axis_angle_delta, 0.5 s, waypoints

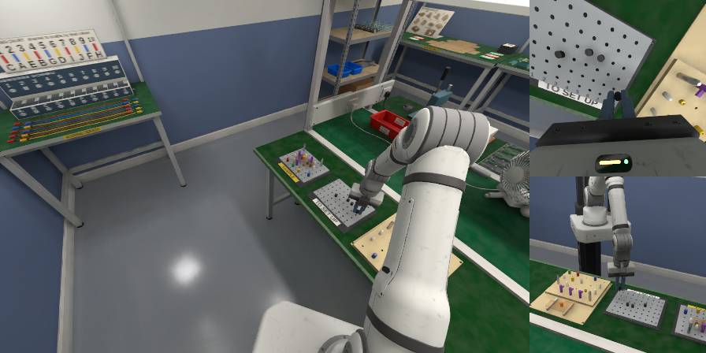R 610 -28 819, -2 0 -100, -19 -98 0, 12. Base. Camera 0 175 1551, 66 22 -72, 31 -95 0

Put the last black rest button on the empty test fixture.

position: 9.7 5.8 0.0; rotation: 0.21 -0.56 0.80 0.7; gripper: 0.0
base: 0.0 0.0 0.0
